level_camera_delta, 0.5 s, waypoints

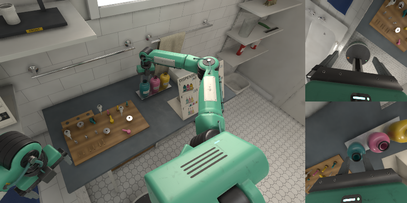R 13 805 839, 0 100 -1, 95 0 31, 40. L -269 585 145, 0 100 0, 54 0 84, 110. Base. Camera 957, 6 78 63, 100 -8 0

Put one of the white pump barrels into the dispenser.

R485475480500509500492 L500500500500500500500 B500501501
